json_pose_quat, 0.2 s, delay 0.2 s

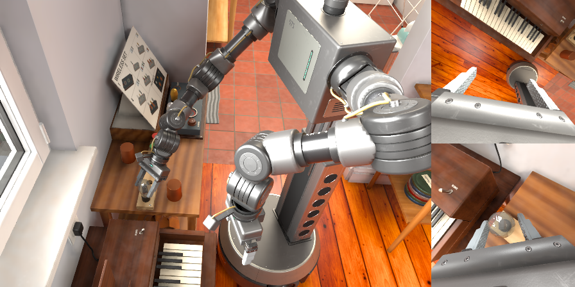R 639 12 851, 51 29 -81, 50 -87 0, 61. L 451 446 1168, 0 0 -100, 0 -100 0, 110. Base. Camera 670 821 1941, -24 -65 -73, -96 28 6
{"right": {"position": [0.639, 0.012, 0.851], "rotation": [0.080, -0.920, -0.243, -0.296], "gripper": 0.061}, "left": {"position": [0.451, 0.446, 1.168], "rotation": [0.000, 1.000, 0.000, 0.000], "gripper": 0.110}, "base": [0.000, 0.000, 0.000]}

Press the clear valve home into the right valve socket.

{"right": {"position": [0.647, 0.017, 0.838], "rotation": [0.080, -0.918, -0.246, -0.300]}, "left": {"position": [0.450, 0.445, 1.169]}}
